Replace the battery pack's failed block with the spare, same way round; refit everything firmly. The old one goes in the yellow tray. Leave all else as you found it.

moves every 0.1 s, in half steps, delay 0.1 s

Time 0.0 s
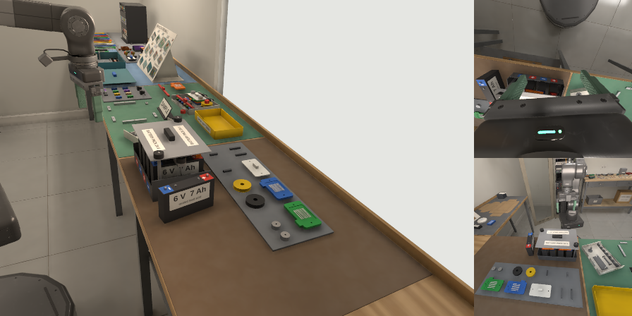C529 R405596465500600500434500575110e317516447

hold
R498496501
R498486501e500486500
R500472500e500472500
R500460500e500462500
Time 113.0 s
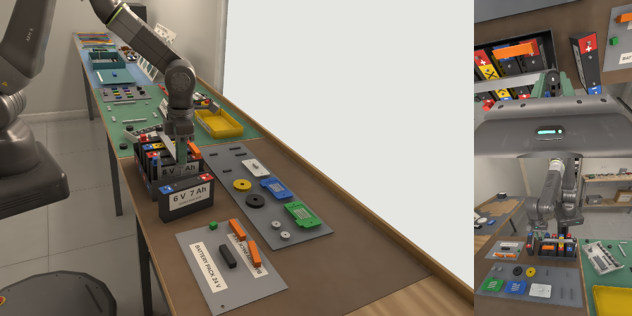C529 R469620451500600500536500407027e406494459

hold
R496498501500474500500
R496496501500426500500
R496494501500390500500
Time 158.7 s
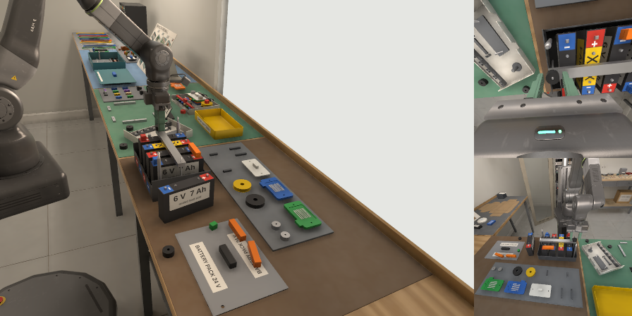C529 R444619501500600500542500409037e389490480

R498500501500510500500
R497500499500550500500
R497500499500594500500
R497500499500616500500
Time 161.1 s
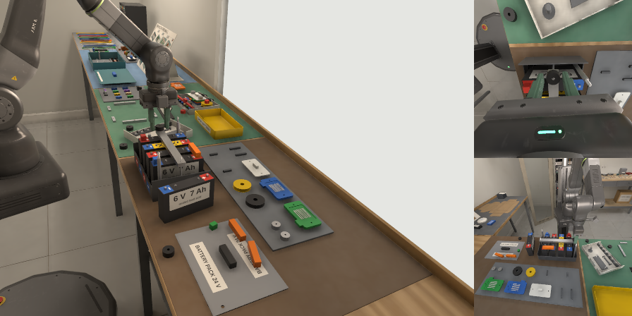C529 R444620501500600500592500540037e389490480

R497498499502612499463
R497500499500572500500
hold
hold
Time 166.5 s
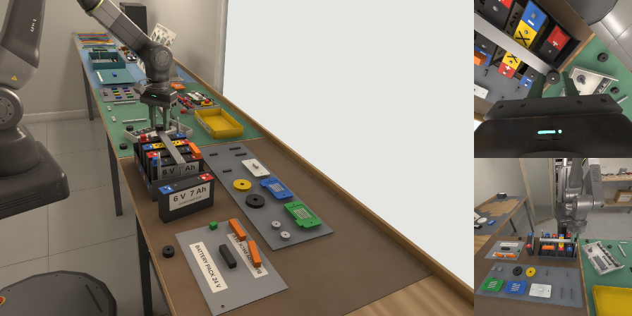C529 R444620501500600500411500546036e389490480

R500498500500622500500
R498500501500622500500
R497500499500622500500
R497500499500622500500
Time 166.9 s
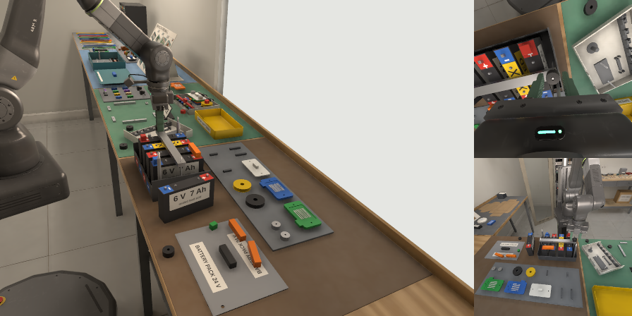C529 R444620502500600500482500598036e389490480

R499498498502620499500
R499498498502620499500
R497498499502622499500
R497500499500622500500
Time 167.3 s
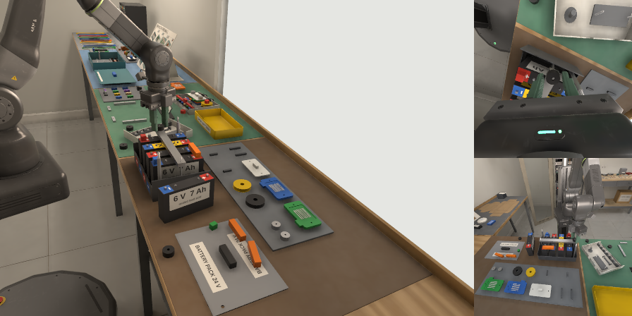C529 R444620501500600500565500576036e389490480

R497500499500614500463
R500500500500572500500
hold
R497498499500504500500
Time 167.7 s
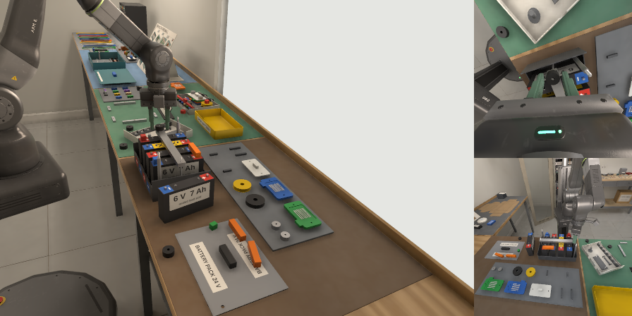C529 R444620502500600500598500521036e389490480

hold
hold
R499498498502492499500
R499496498502450499500
R499494498500404500500
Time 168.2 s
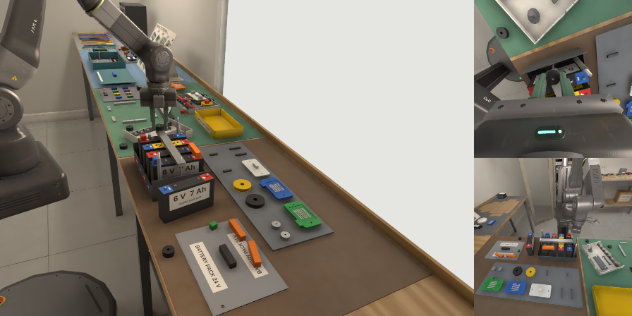C529 R444620501500600500598500522026e389490480

R497494499500382500500
R497492499500380500500
R497492499500378500500
R497492499500378500500
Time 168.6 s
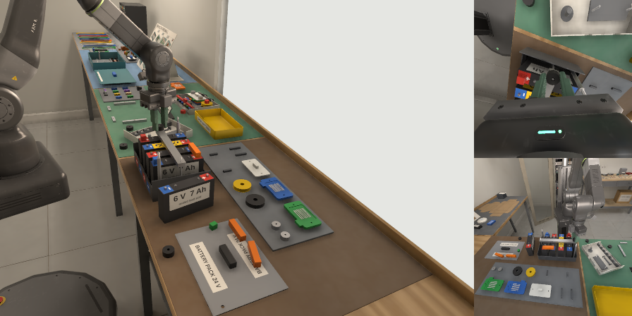C529 R444620502500600500554500584026e389490480

R497492499500378500500
R497492499500378500500
R497492499500378500500
R497492499500378500500
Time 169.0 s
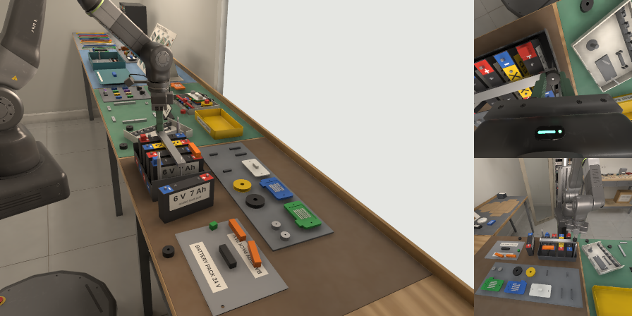C529 R444620502500600500467500594026e389490480

R499492498500380500500
R499492498500380500500
R499492498500378500500
R499492498500378500500
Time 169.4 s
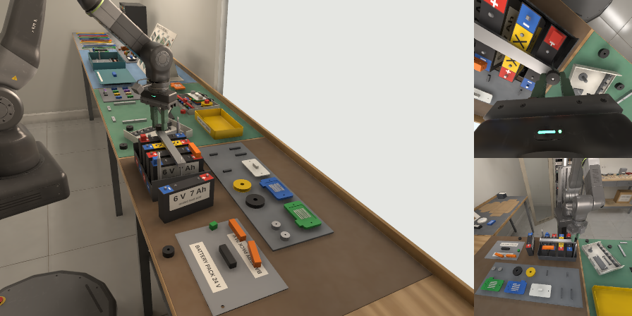C529 R444620502500600500406500534026e389490480

R499492498500378500500
R499492498500378500500
R499492498500378500500
R499492498500378500500
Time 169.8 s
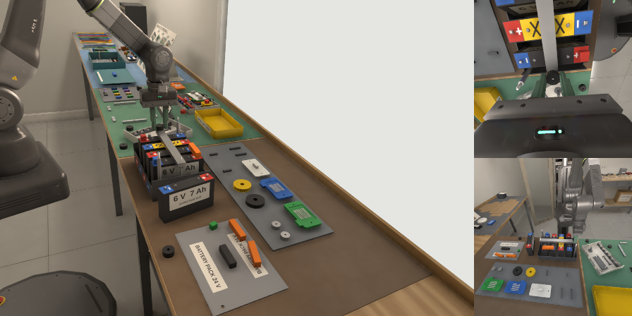C529 R444620502500600500415500447026e389490480

R499492498500378500500
R499492498500378500500
R499492498500378500500
R499492498500386500500
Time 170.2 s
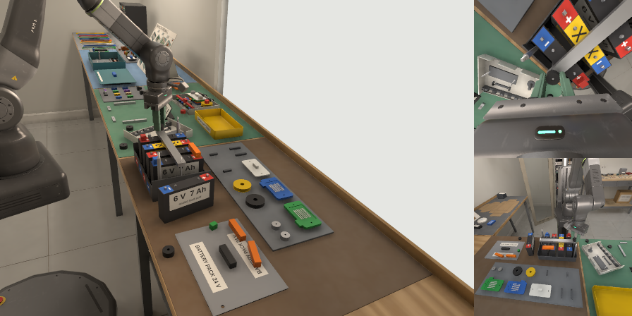C529 R444620502500600500488500401026e389490480

R499492498500428500500
hold
hold
hold
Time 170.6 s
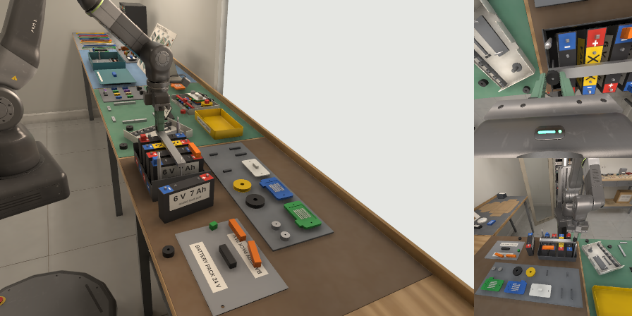C529 R444620502500600500541500409026e389490480

R499492498500500500510
hold
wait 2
R497498499
hold
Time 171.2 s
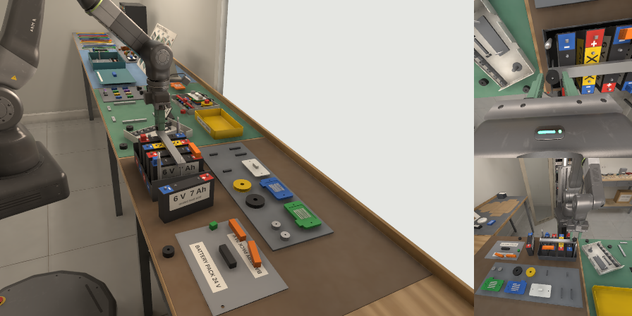C529 R444619501500600500542500409036e389490479

R497500499500526500500
R497500499500574500500
R497500499500610500500
R497500499500620500500
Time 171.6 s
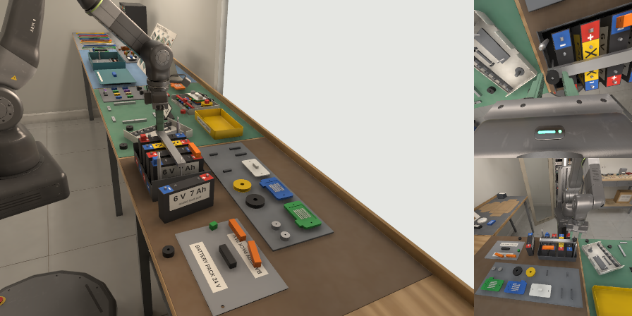C529 R444619501500600500518500402036e389490480

R497500499500622500500
R498500501500622500500
R498498501500622500500
R499498498500620500500
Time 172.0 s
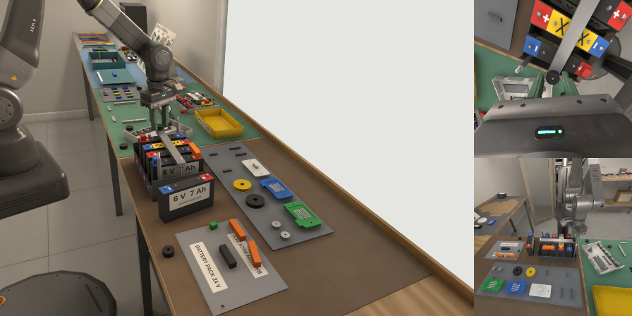C529 R444619502500600500435500424036e389490480

R499498498500620500500
R497500499500622500500
R497500499500622500500
R497500499500622500500
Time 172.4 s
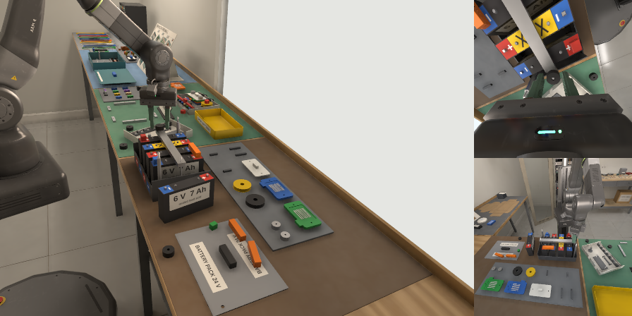C529 R444619502500600500400500504036e389490480

R499500498500622500500
R498500501500622500500
R498498501500622500500
R497498499500620500500
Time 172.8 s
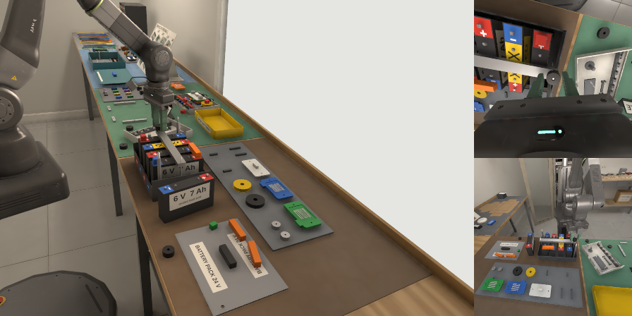C529 R444620501500600500441500581036e389490480

R499498498502620499500
R499500498502622499500
R497500499500622500500
R497500499500622500500
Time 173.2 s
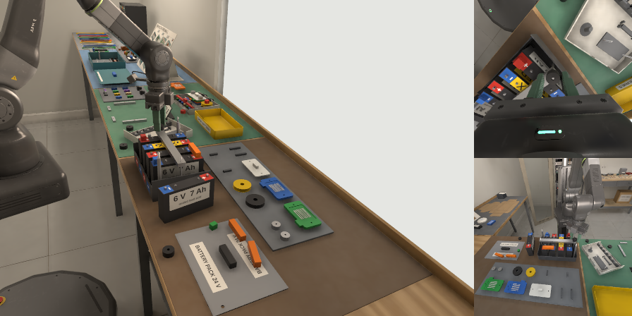C529 R444619501500600500526500597036e389490480

R498498501500622500500
R497498499502622499500
R499500498502594499464
R499500498500546500500
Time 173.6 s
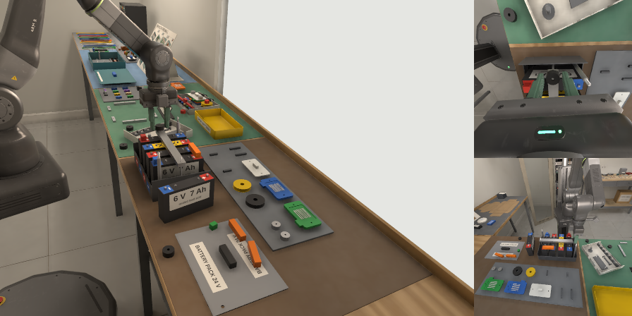C529 R444620502500600500592500540036e389490480

R498498501500512500500
R498498501
hold
hold
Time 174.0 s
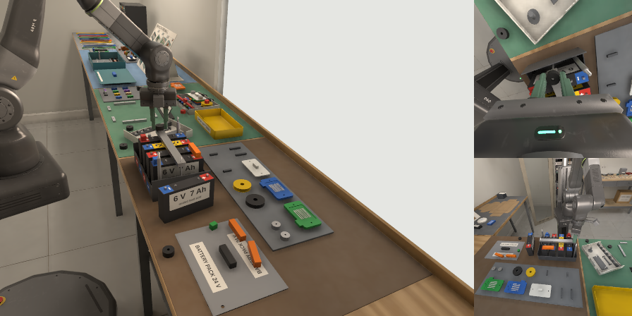C529 R444620502500600500598500520026e389490480

R499498498500474500500
R499496498500426500500
R499496498500392500500
R499494498500380500500
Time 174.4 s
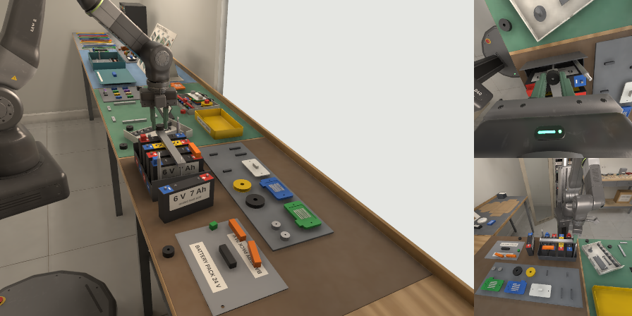C529 R444620502500600500590500543026e389490480

R499494498500378500500
R499494498500378500500
R499494498499378498500
R499494498499378498500
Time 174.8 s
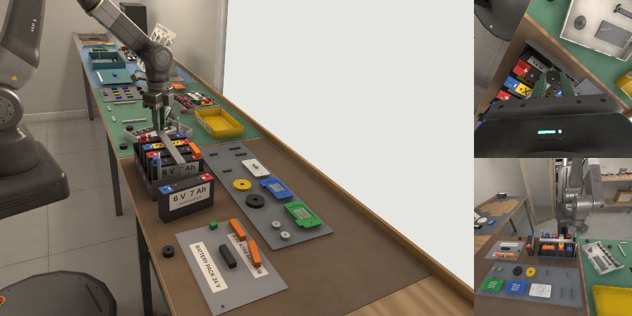C529 R444620502500600500523500597026e389490480

R499494498499378498500
R499494498500378500500
R499494498499378498500
R499494498499378498500
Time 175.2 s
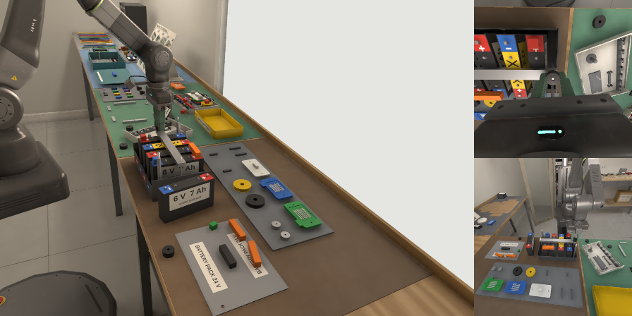C529 R444620502500600500438499578026e389490480

R499494498499378498500
R499494498499378498500
R499494498499378498500
R499494498499378498500
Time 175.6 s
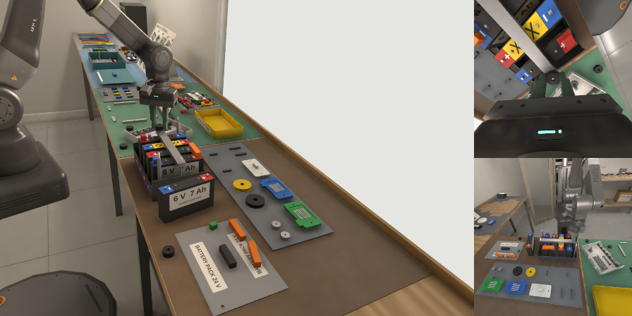C529 R444620502500600500400500500026e389490480

R499494498499378498500
R499494498499378498500
R499494498499378498500
R497498499500380500500
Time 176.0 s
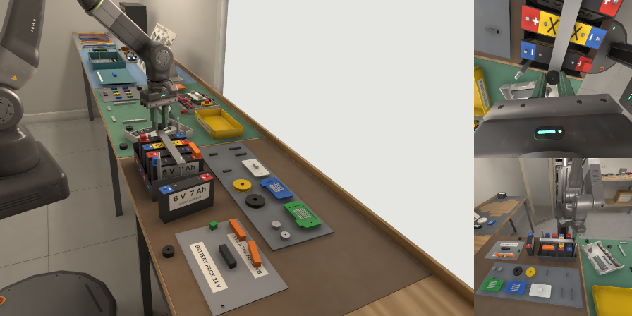C529 R444619501500600500438500422026e389490480

R497500499500380500500
R497500499500378500500
R497498499500404500500
R498498501500454500500
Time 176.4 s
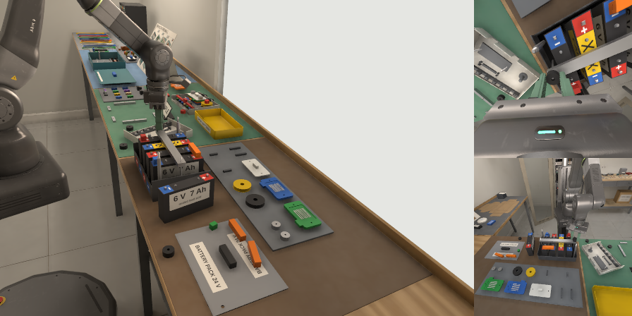C529 R444619501500600500522500402026e388490480

R498498501500488500500
hold
hold
R499484498
